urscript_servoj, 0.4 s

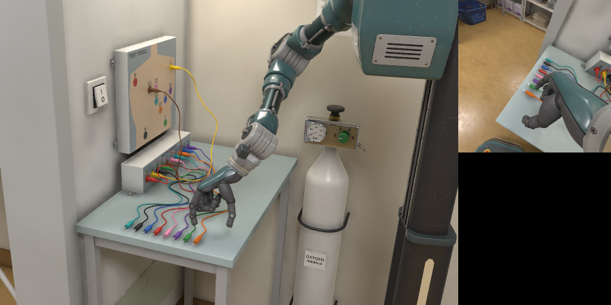R joints 41 41 -101 105 -4 -51 117, 383 -25 55, -6 35 -93, 99 -7 -9, 47, tips 15 4 123, 15 90 124, 7 44 74, -10 41 66, -21 39 60. Torso joints 902. Base. Camera 222 1074 656, 11 -93 -36, -99 -13 4
servoj([0.7178, 0.7152, -1.7697, 1.8403, -0.0684, -0.8845, 2.0350])
rq_move(129)
set_thumb([0.015, 0.004, 0.123])
set_index([0.015, 0.090, 0.124])
set_middle([0.007, 0.044, 0.074])
set_ring([-0.010, 0.041, 0.066])
set_little([-0.021, 0.039, 0.060])
set_torso([0.902])
set_base([0.000, 0.000, 0.0000])

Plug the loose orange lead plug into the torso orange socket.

servoj([0.6662, 0.6774, -1.7634, 1.7428, -0.1369, -0.8434, 2.0829])
set_thumb([0.016, 0.004, 0.123])
set_index([0.014, 0.089, 0.124])
set_middle([0.006, 0.044, 0.074])
set_ring([-0.010, 0.041, 0.065])
set_base([0.000, 0.000, 0.0002])
